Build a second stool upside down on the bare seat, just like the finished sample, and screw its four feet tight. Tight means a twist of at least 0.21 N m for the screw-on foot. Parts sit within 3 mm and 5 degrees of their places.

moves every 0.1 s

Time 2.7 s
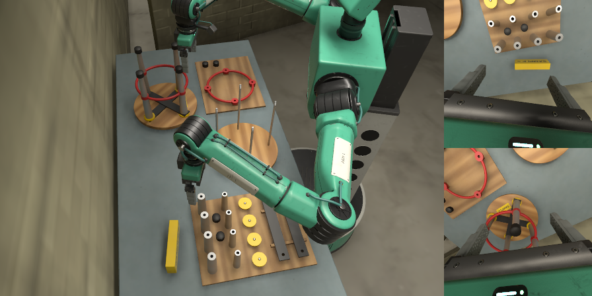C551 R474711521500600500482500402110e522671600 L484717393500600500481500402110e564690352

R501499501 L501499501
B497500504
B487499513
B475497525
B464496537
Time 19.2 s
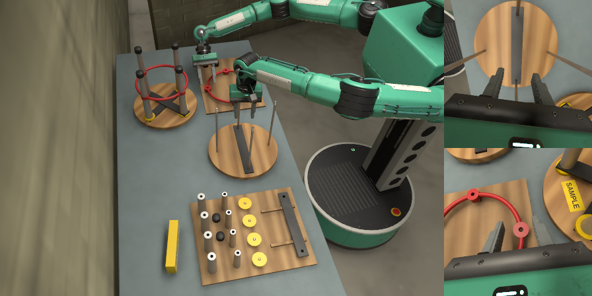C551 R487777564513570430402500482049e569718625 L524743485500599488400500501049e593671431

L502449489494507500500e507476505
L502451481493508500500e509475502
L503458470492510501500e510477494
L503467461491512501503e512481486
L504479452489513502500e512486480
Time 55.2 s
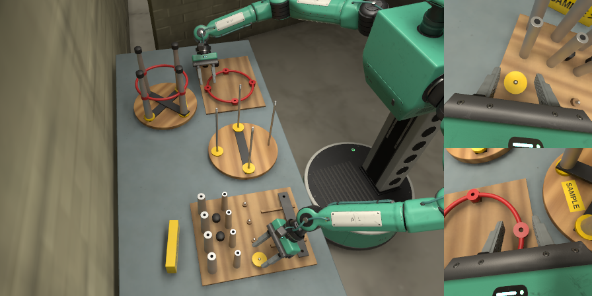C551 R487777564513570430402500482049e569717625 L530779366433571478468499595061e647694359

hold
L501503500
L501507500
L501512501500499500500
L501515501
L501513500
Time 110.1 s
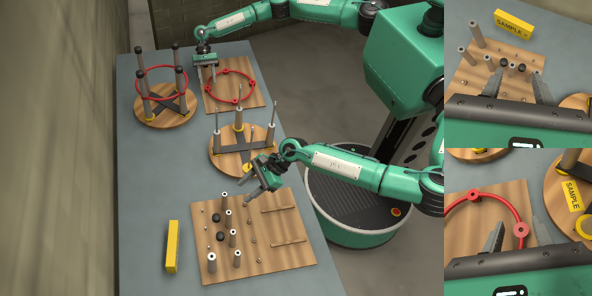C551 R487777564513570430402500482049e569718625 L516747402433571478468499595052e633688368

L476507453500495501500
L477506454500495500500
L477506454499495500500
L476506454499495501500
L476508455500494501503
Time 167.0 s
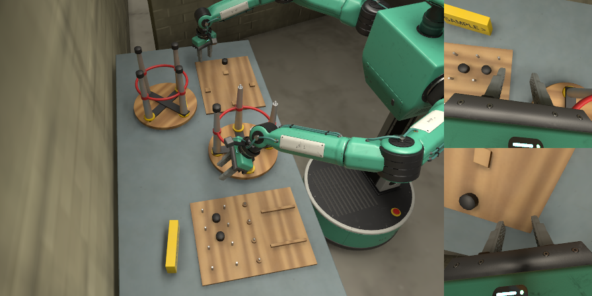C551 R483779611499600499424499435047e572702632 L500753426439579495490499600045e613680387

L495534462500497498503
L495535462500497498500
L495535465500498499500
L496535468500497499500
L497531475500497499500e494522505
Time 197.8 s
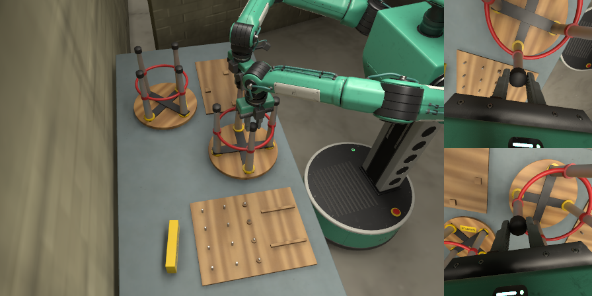C551 R520727505501600499544499410028e555678591 L528728455501600501598499521029e608653410

R501499500501553500500 L500499499500553500500
R501499500501554500500e501493497 L500500499500555500500e496515493
R501499500501555500500 L500500499500555500500
R501499501501554500500 L500500499500555500500e496515495
R501499501501554500500 L500500499500555500500
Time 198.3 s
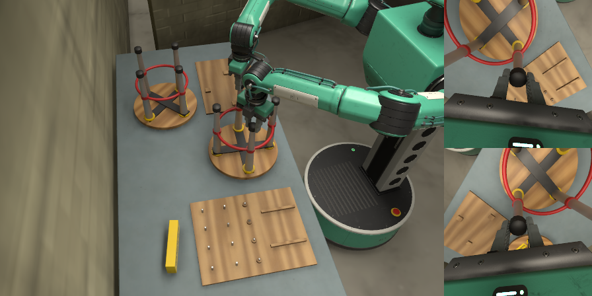C551 R520727505500600499445499416028e556674591 L528728455500600500568500427029e607659406

R501499500501555500500e501492496 L500500499500556500500e496514496
R501499500501555500500 L500500499500555500500
R501499500501554500500 L500500500500555500500e496513498
R501499500501555500500 L500500500500556500500
R501499500501555500500e502491495 L500500500500556500500e496512498
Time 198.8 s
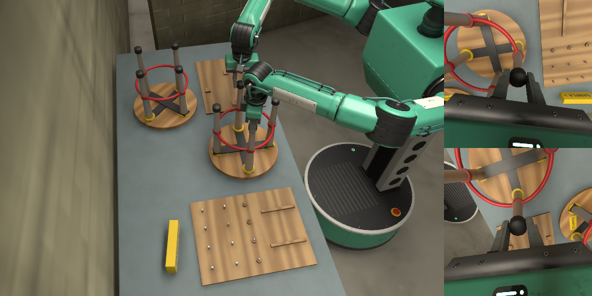C551 R520727505500600499400500506028e557671591 L528728455500600500471500404029e606665403

R501499500501555500500 L500500500500555500500
R501499500500554500500 L500500500500555500500e496511499
R501499500500554500500 L500500500500556500500
R501499500500555500500e502491495 L500500500500556500500e496510500
R501499500500555500500 L500500500500555500500
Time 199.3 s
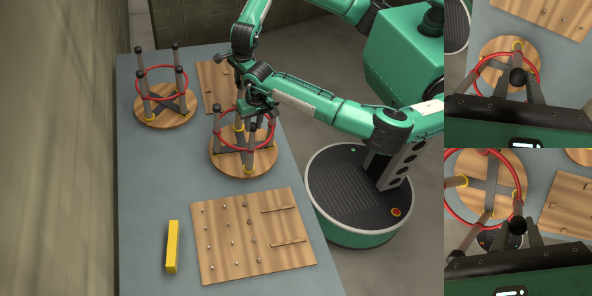C551 R520727505500600499454501589028e558665590 L528728455500600500403500477029e605670401

R500499500500554500500 L500501501500555500500e496510501
R500499501500554500500 L500501501500555500500
R500499501500555500500e503490494 L500501501500555500500e497509501
R500499501500555500500 L501501501500556500500
R500499501500554500500 L501501500500556500500e496509501
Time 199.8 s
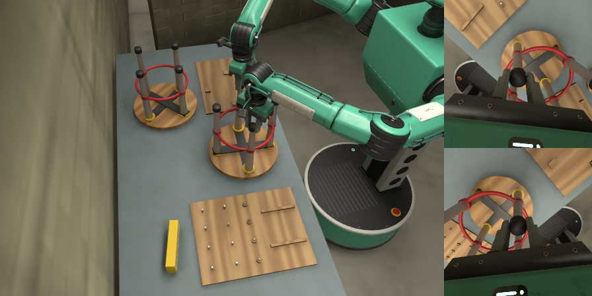C551 R520727505500600499553500585028e560659588 L528728455500600501431499572029e605674400

R500499501500554500500 L501501500500555499500
R500499501500555500500e504488492 L501501500500555500500e497508501
R500499501500555500500 L501501500500555500500
R500499501501551500500 L501501500500551500500
R500499501501532500500 L501501500500532500500e497505502
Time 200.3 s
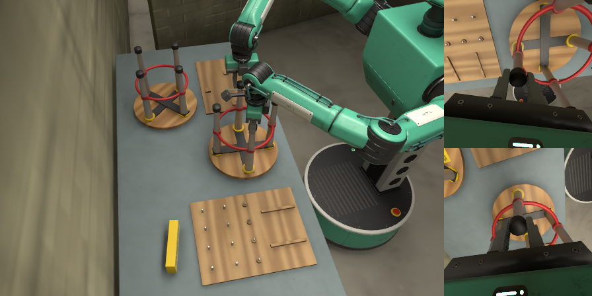C551 R520727505500600499600500504028e563653585 L528728455500600501520499598029e604678400

R500499501500511500500 L501501500500512500500
hold
hold
R500499501500500500511 L501501500500500500511
hold
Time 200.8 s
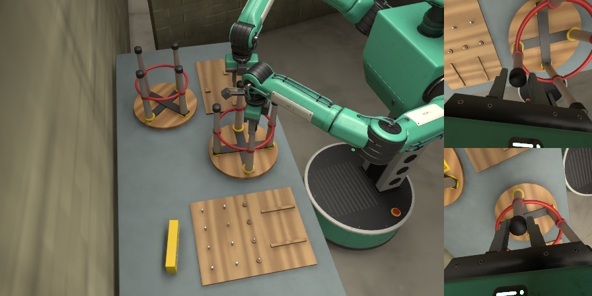C551 R520727505500600499600500499039e563652585 L528728455500600501525499597040e604678400

hold
hold
R502498500500495500500 L502498500500496500500
R502499500500476500500 L502498500500477500500
R502499500500456500500 L501499500500456500500e499496503
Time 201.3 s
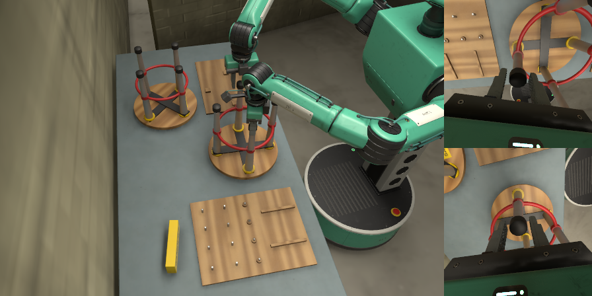C551 R520727505501600499597500524039e563653586 L528728455500600501501499600040e604678400

R501500500500447500500 L501499500500447500500
R501500500500446500500 L501499500500445500500e498496504
R501499500500446500500 L501499500500446500500
R501499500499446500500e495511501 L501498500499446500500e499494505
R502499500499445500500 L502499500499445500500
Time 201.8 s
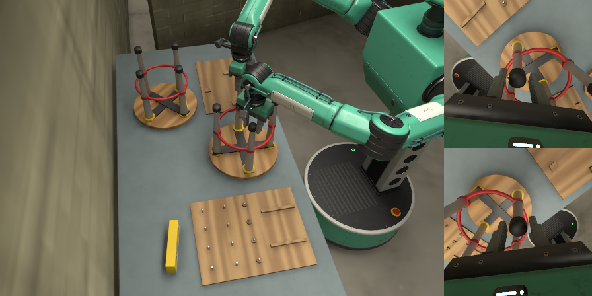C551 R520727505501600499529500596039e560660588 L528728455500600500414500552040e605674400

R502499500500445500500 L502499500500445500500e499494504
R501499500500446500500 L501500500500446500500
R501499500500446500500 L501499500500446500500e499493505
R501499500499446500500 L501499500500445500500
R502500500499446500500 L501498500500446501500
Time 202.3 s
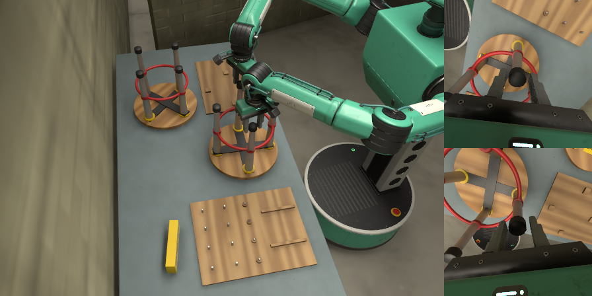C551 R520727505501600499432501574039e558666590 L528728455500600500412500452040e605670401

R501499500500445500500e497509499 L501499500500446500500e500494504
R501499500500445500500 L502499500500445500500
R502499499500446500500 L502498500500445500500e500492505
R502500499499446500500 L501499499500446500500
R501499500499446500500 L501499499500446500500e500492506
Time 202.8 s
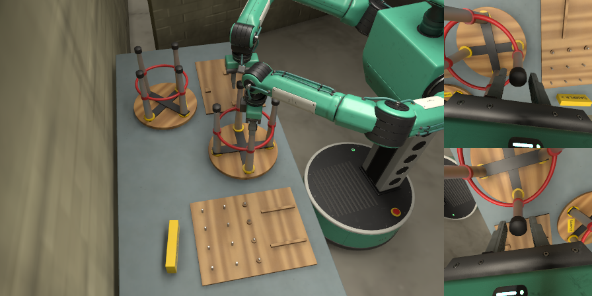C551 R520727505500600499402500479039e556671591 L528728455501600500497500400040e606665403

R501499501500445500500 L501499500500445500500
R501499500500445500500e498507498 L501498501500446500500e500492507
R501499500500446500500 L501499500500446500500
R501499500500446500500 L501498500500446501500e500491507
R501499500500445500500 L502499500500445501500
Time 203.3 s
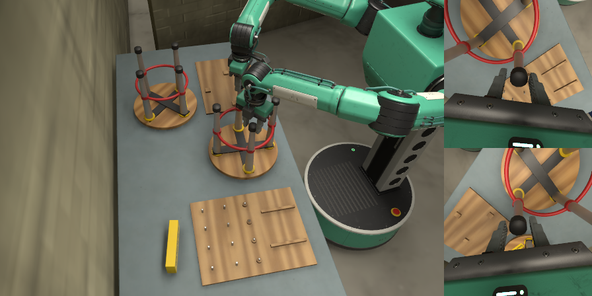C551 R520727505500600500469500405039e556675591 L528728455500600500585500447040e607659406

R502499500500446500500 L502499500500446500500e500491508
R501499500500446500500 L501499500500446500500
R501499500500446500500e498505497 L501498500500446500500e500490510
R501500500500449500500 L501499500500449500500
R502499500500468500500 L501499500500468501500
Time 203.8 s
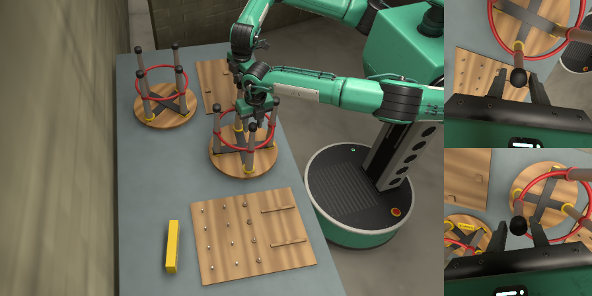C551 R520727505500600500561499421039e555678591 L528728455501600500592499540040e608653410

hold
hold
R501499499500500500461 L502499499500500500461
hold
L501499500
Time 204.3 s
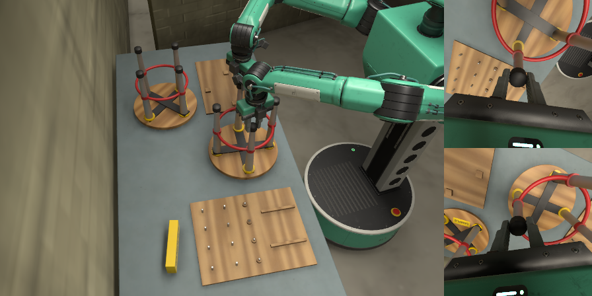C551 R520727505501600499564499424029e555678591 L528728455500600500590499544029e608652410

hold
R501499500500504500500 L500499500500504500500
R501499500500523500500 L500499500500524500500e497507499
R501499500500544500500 L500499500500544500500
R501499500500553500500e501494498 L500499500500553500500e496514494
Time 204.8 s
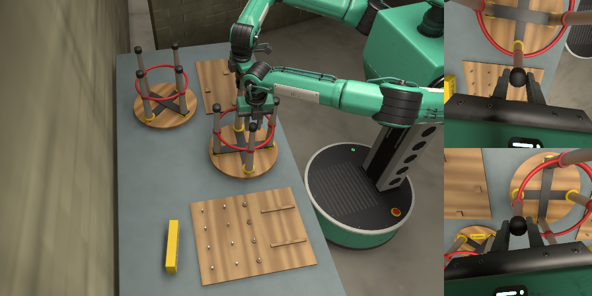C551 R520727505501600499525499403028e555678591 L528728455500600500600500501029e608655409

R501499500500554500500 L500499500500555500500
R501499500500555500500 L500499500500555500500e496515494
R501499500501555500500 L500500500501555500500
R501499500501555500500 L500500500500556500500e496514496
R501499500501554500500e502491497 L500500500500555500500
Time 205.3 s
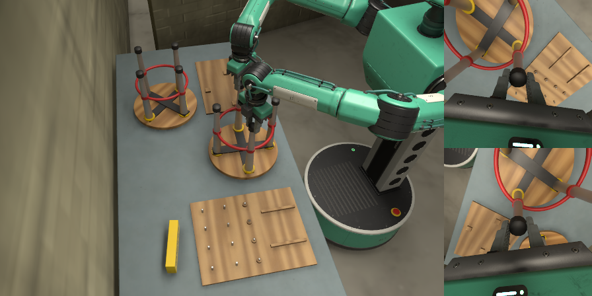C551 R520727505500600499429499430028e556674591 L528728455500600500551500414029e607661405

R501499501501554500500 L500500500500555500500
R501499500501554500500 L500500500500556500500e496513497
R501499500501555500500 L500500500500556500500
R501499500501555500500 L500500500500555500500e496512499
R501499500501554500500 L500500500500555500500
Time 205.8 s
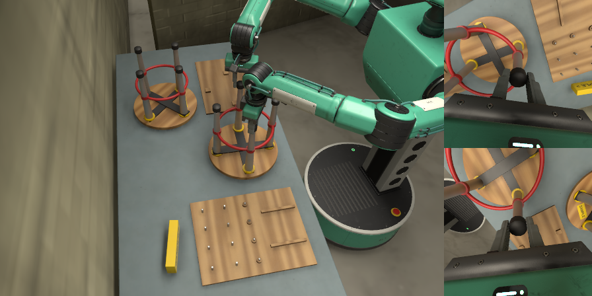C551 R520727505500600499403500526028e557670591 L528728455500600500452500412029e606667402

R501499500500554500500e502491496 L500500500500555500500e496511500
R501499500500555500500 L500500500500555500500
R501499500500555500500 L500500500500556500500e496510500
R501499500500554500500 L500500500500555500500
R501499501500554500500 L500500500500555500500e496510501
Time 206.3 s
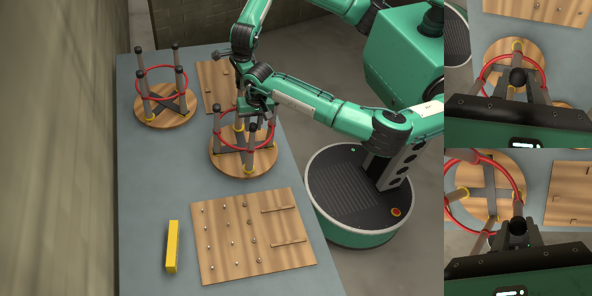C551 R520728505500600499473501596028e558665590 L528728455500600500400500497029e605671401

R501499501500555500500e503489494 L500500500500556499500
R501499501501555500500 L500500500500555499500
R501499501501555500500 L501500500500555500500e496509501
R500499501501554500500 L501500500500555500500
R500499501501554500500 L501501500500555500500e497508501
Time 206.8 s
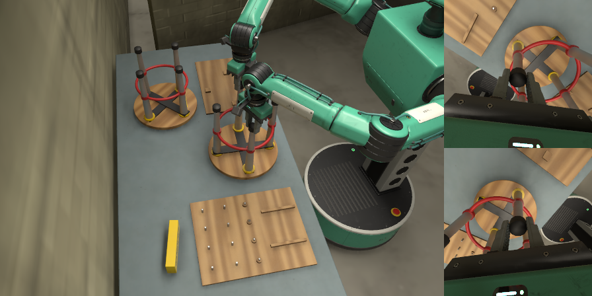C551 R520728505500600499570501572028e560659588 L528728455500600500447500585029e604675400

R500499501501554500500 L501501500500555500500
R500499501501555500500 L501501500500555500500e497508501
R500499501501551500500 L501501500500551500500
R500499501500532500500 L501501500500532500500
L501501500500512500500
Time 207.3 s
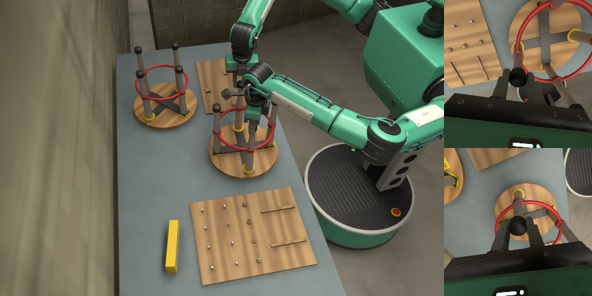C551 R520728505500600499600500500028e563653586 L528728455500600500524500597029e604678400

hold
R500499501500500499500
hold
hold
R500498501500499500510 L501501500500499500510
hold
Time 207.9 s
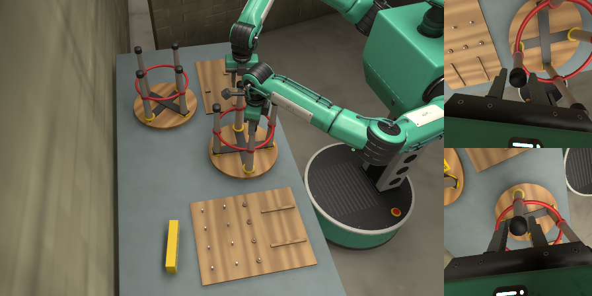C551 R520728505500600499600500500038e563653586 L528728455500600500525500597039e604678400

R501499501 L501500500
R502499500 L502498500500500500500
R502499500500497500500 L502498500500497500500
R502499500500479500500e497504497 L501499500500479500500e499497503
R501499500500459500500 L501499500500459500500
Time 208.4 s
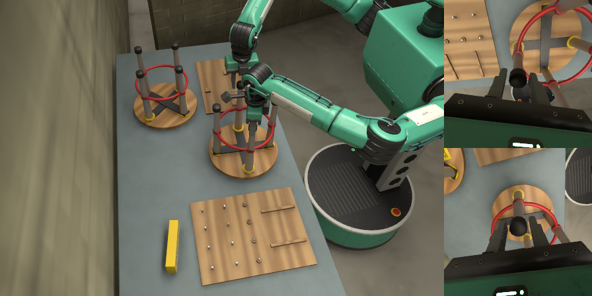C551 R520727505500600499598500522038e562654586 L528728455500600500503500600039e604678400

R501499500500451500500 L501498500500451500500e499496503
R501500500500450500500 L501499500500450500500
R501499500500450500500 L501499500500450500500e500494503
R501499500500450500500 L501499500500450500500
R502499500500450500500 L501498500499450500500
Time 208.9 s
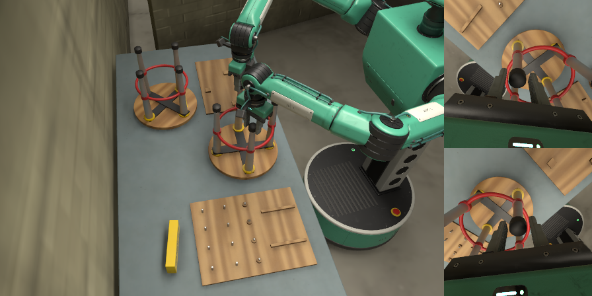C551 R520727505501600500538500592038e560660588 L528728455500600501420500560039e604674400

R502500500500449500500 L502500500500450500500e499496503
R501499499500449500500 L502500500500450500500
R501499500499450500500e496509498 L501499500500450500500
R501499500499450500500 L501498500500450500500e499494505
R501499500500450500500 L501498500499449500500
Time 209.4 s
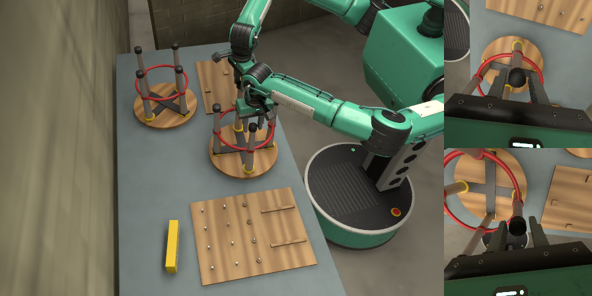C551 R520728505501600499445501584038e558665590 L528728455500600501405501468039e605671401

R502499500500450500500 L501499500499449500500
R501499500499450500500 L501499500500450500500e500494504
R501500500500450500500 L502499500500450501500
R502499500500450500500 L502498500500450501500e500492504
R502499499499450500500 L501499499500450500500
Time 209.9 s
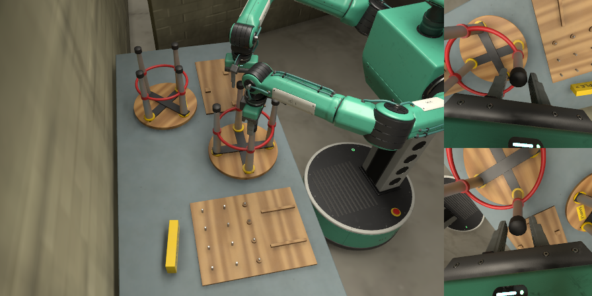C551 R520727505500600499400501503038e557670591 L528728455500600500472500404039e606667402

R501499500500450500500e498507499 L501499499500450500500e499494505
R501499501500450500500 L501500500501450500500
R501499500500449500500 L501498500500450500500e500493506
R501500500500450500500 L502498500500450500500
R502499500500450500500 L501499501500450500500e500492507
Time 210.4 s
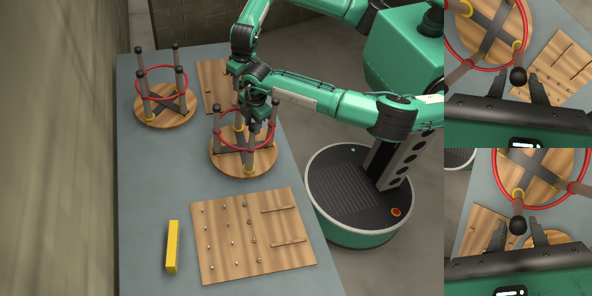C551 R520728505500600500440500420038e556674591 L528728455501600501562500422039e607662404

R502499500500450500500 L501499500500450500500
R501499500500450500500e498505497 L501498500500450501500e500491507
R501499500500449500500 L501499500500449501500
R501499499500453500500 L502499500500453500500e500492508
R501499500500471500500 L502499500500471500500
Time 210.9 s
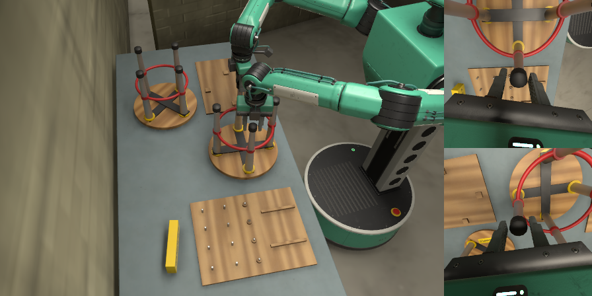C551 R520728505500600500525499403038e555677591 L528729455500600500600500500039e608656408

R501499500500490500500
hold
R502499499500500500461 L501500499500500500461
hold
R501499500 L501499500
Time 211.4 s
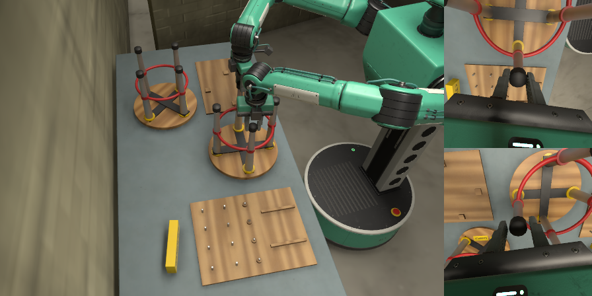C551 R520727505500600499529499404038e555678591 L528728455501600500600499504029e608655408

hold
hold
hold
hold
hold
R501499500500504500500 L500499500500504500500
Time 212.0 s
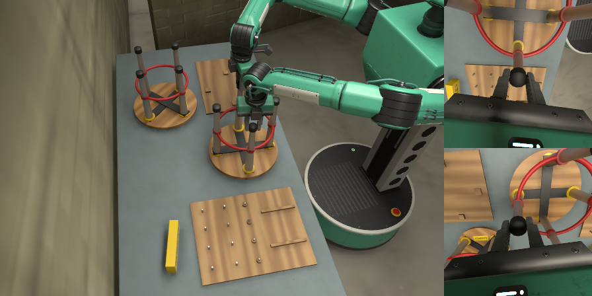C551 R520727505500600499529499404028e555678591 L528728455501600500600499504029e608656408

R501499500500523500500 L500499500500523500500
R501499500500544500500e501495498 L500499500500544500500e497512495
R501499500500553500500 L500499500500554500500
R501499500500555500500 L500500500501555500500e496514495
R501499501500554500500 L500500500501555500500
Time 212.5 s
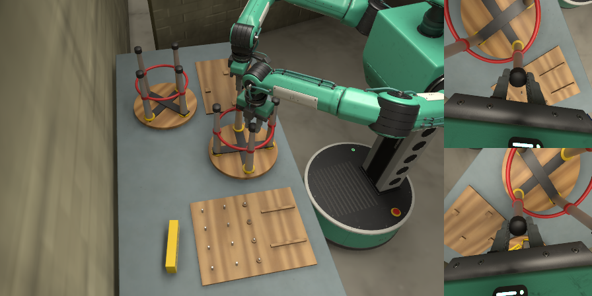C551 R520728505500600499455499411028e555675591 L528728455500600500576500435029e607660405

R501499501500555500500e501493497 L500500500500556500500e496514496
R501499501501554500500 L500500500500555500500
R501499501501554500500 L500500500500555500500e496513498
R501499501501555500500 L500500500500555500500
R501499501500555500500e502492496 L500500500500555500500e497511498
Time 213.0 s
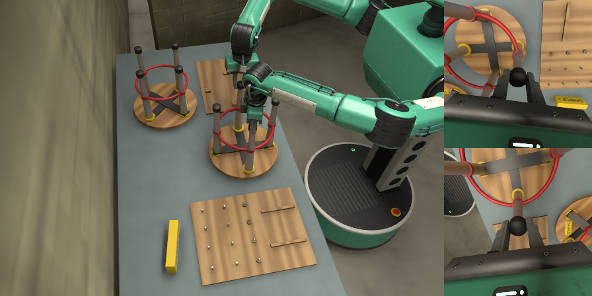C551 R520728505500600499400500494028e556671591 L528728455500600500481500402029e606666403

R501499501500554500500 L500500500500555500500
R501499501500554500500 L500500500500555500500e497511499
R501499501501554500500 L500500500500555500500
R501499501501555500500e502491494 L500500500500556500500e497510499
R501499501500555500500 L500500500500556500500
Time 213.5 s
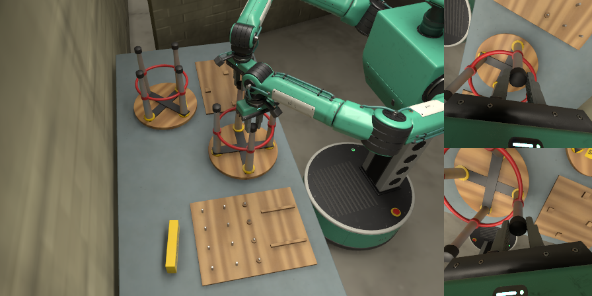C551 R520728505500600499444501583028e558666590 L528728455500600500406500466029e605671401

R501499501500555500500 L500500500500555500500e497509500
R501499501501555500500 L500500500500555499500
R501499501501554500500e503489493 L501500500500555499500e497509501
R501499501501554500500 L501500500500556500500
R501499501501554500500 L501501500500555500500e497510500
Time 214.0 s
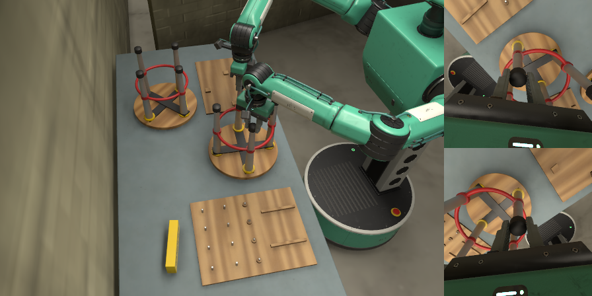C551 R520728505500600499543501590028e560661589 L528728455500600500424500565029e605675400

R501499501501555500500 L501501500500555499500
R501499501501555500500 L501501500500555499500e497507502
R501499501501554500500 L501501500500555500500
R501499501501550500500e504489491 L501501500500551500500e497506502
R501499501500532500500 L501501500500532500500
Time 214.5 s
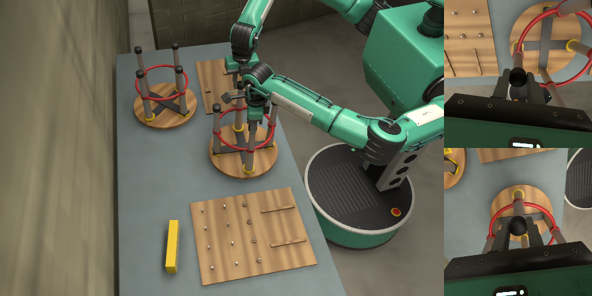C551 R520728505500600499599500511028e562654586 L528728455500600501515499599029e604678400

hold
hold
L501501500500500500500
R500499501501500499511 L501501500500500500511
hold
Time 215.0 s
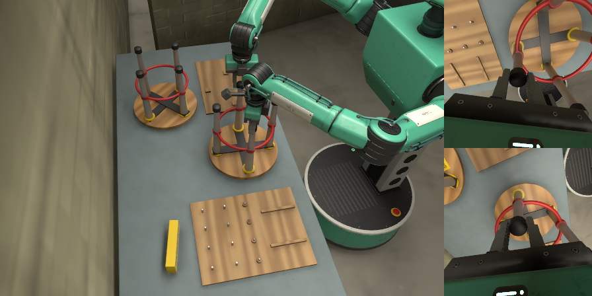C551 R520728505500600500600500500039e563653586 L528729455500600501525499597038e604678400

R501499500500499500500
L501498500
R502498500500496500500 L502498500500496500500
R502499500500477500500 L501498500500477500500
R501500500500457500500 L501499500500457500500e499497503
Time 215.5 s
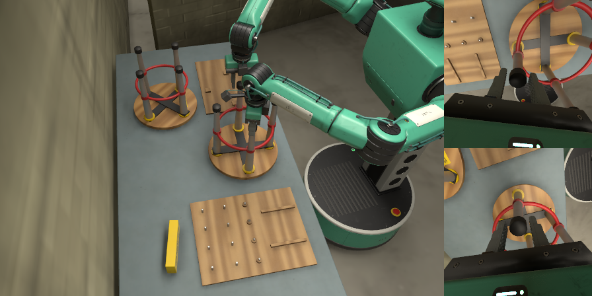C551 R520728505500600500599500516039e562654586 L528729455500600501510499600040e604678400

R501500500500448500500 L501499500500448500500
R501499500499446500500 L501499500500446500500e499495503
R501499500499446500500 L502499500500446500500
R501499500500446500500 L501499500499446500500
R502500500500446500500e496510499 L501499500499446500500e499495504
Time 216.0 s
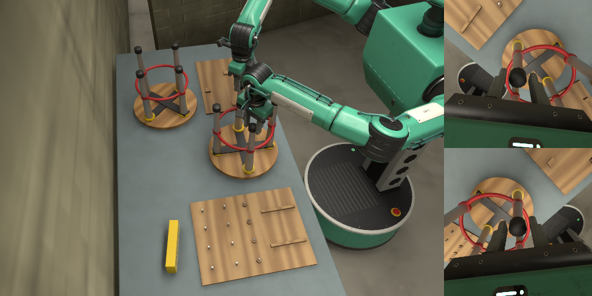C551 R520728505501600500538500592039e559662589 L528729455500600501420500560040e604675400

R501499499500446500500 L501499500500446500500
R501499500500446500500 L502498500500446500500e500495503
R502499500499446500500 L501499499500446500500e500493504
R502499500499446500500 L501499500500446500500
R501499500500446500500 L502499501500446500500e499495504
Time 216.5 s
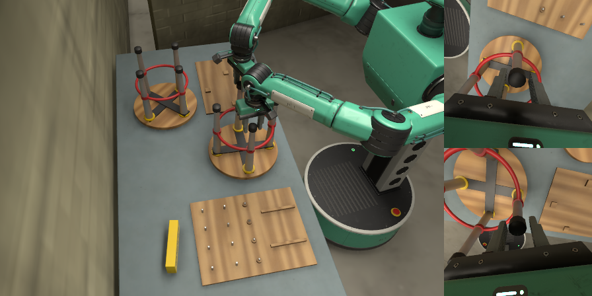C551 R520728505501600499440501580039e558667590 L528729455500600501407501462040e605671401

R501500499500446500500 L501499500500446500500
R501499500500446500500 L501499500500446500500e500492505
R501499500499446500500 L501499500500446500500
R502499500499445500500e498508499 L502498500500446500500e500493504
R502499500500446500500 L501499499500446500500
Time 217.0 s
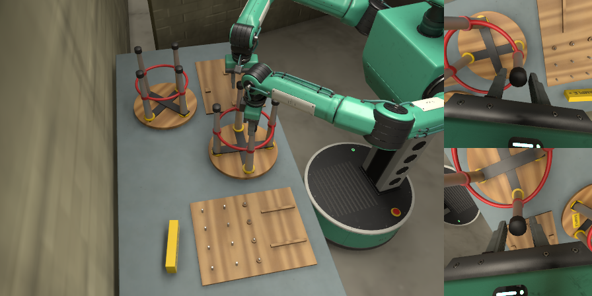C551 R520728505500600499401500489039e556671591 L528729455500600501484501401040e606666403

R501499500500446500500 L501499500500446500500e500492506
R501500500500446500500 L501499500500446500500
R501499500500446500500 L501498500500446500500e500491507
R502499500500446500500 L502499500500446500500
R501499500500446500500e498506498 L502498500500446500500e500491507
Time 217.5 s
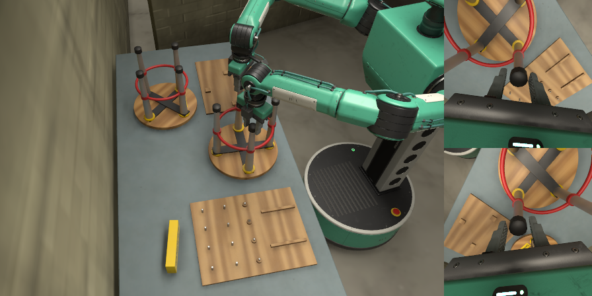C551 R520728505500600500458500409039e555676591 L528729455501600501577500436040e607661405

R501499500500446500500 L501499500500446500500
R501499500500449500500 L501499500500450500500
R501500500500468500500 L501499500500469501500e499495506
R501499500500489500500 L501499500500489501500
L502499500500498500500
